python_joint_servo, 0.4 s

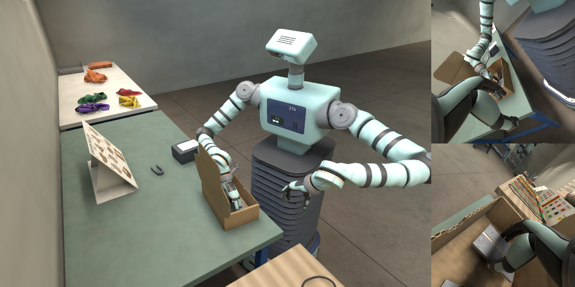R joints 47 32 -51 103 73 -73 17, 439 -6 817, 0 0 -100, 38 92 0, 50, tips 13 9 105, 18 71 106, 3 72 105. L joints 41 79 -34 120 131 -77 -27, 382 229 947, 0 0 -100, 1 100 0, 49, tips 13 -9 104, 17 -70 105, 3 -70 105. Torso joints 243. Base. Camera 1033 507 1576, -61 -62 -50, -70 72 -4
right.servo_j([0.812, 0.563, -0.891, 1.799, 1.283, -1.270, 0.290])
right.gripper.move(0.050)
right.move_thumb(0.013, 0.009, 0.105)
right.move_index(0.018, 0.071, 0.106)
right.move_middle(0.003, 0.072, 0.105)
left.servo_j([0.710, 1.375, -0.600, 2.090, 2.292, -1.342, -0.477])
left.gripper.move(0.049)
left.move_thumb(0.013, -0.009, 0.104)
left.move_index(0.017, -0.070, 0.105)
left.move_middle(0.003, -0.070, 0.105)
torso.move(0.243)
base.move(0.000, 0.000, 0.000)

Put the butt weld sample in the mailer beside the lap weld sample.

right.servo_j([0.782, 0.546, -0.903, 1.758, 1.244, -1.223, 0.241])
right.gripper.move(0.035)
right.move_thumb(0.015, 0.038, 0.098)
right.move_index(0.018, 0.052, 0.103)
right.move_middle(0.003, 0.062, 0.104)
left.move_middle(0.003, -0.071, 0.105)
